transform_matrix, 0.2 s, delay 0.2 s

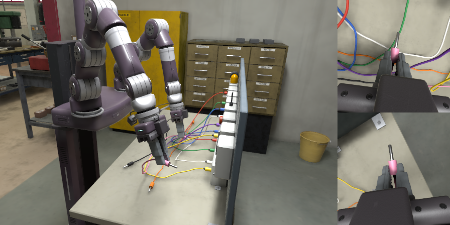R 456 -420 211, 37 -11 -92, -31 -95 -1, 13. L 425 1 94, 26 -16 -95, 4 -98 17, 13. Base. Camera 634 -1025 591, -24 91 -35, 96 27 2
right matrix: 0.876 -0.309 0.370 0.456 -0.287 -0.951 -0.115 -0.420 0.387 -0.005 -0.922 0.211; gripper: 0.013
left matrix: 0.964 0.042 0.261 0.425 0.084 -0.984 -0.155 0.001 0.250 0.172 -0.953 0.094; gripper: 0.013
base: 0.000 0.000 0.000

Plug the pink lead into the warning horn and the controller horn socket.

right matrix: 0.918 -0.083 0.388 0.527 -0.076 -0.997 -0.034 -0.426 0.390 0.001 -0.921 0.205; gripper: 0.000
left matrix: 0.933 0.001 0.361 0.508 0.119 -0.944 -0.306 -0.004 0.341 0.329 -0.881 0.086; gripper: 0.000
